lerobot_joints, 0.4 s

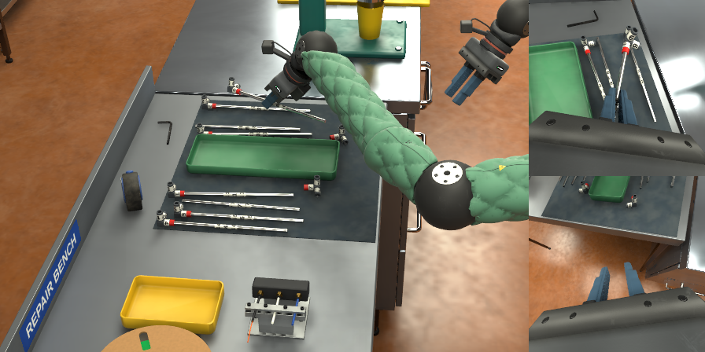R joints 74 13 -74 97 -112 65 10, 760 277 997, 21 59 -78, 94 -33 0, 27. L joints 73 52 -67 71 -126 63 40, 1043 576 969, 59 18 -78, 32 -95 2, 7. Torso joints 652. Camera -307 1536 1990, 66 -46 -60, -60 -80 -5
{"right_j1.pos": 73.6, "right_j2.pos": 12.7, "right_j3.pos": -74.3, "right_j4.pos": 97.1, "right_j5.pos": -112.2, "right_j6.pos": 64.7, "right_j7.pos": 10.4, "right_grip.pos": 25, "left_j1.pos": 72.6, "left_j2.pos": 51.6, "left_j3.pos": -66.9, "left_j4.pos": 71.4, "left_j5.pos": -126.4, "left_j6.pos": 63.5, "left_j7.pos": 40.4, "left_grip.pos": 6, "t1.pos": 652.5}

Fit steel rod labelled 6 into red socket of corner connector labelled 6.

{"right_j1.pos": 73.6, "right_j2.pos": 12.7, "right_j3.pos": -74.3, "right_j4.pos": 97.1, "right_j5.pos": -112.2, "right_j6.pos": 64.6, "right_j7.pos": 10.4, "right_grip.pos": 25, "left_j1.pos": 75.6, "left_j2.pos": 42.6, "left_j3.pos": -69.8, "left_j4.pos": 58.2, "left_j5.pos": -135.2, "left_j6.pos": 68.4, "left_j7.pos": 55.0, "left_grip.pos": 0, "t1.pos": 653.0}
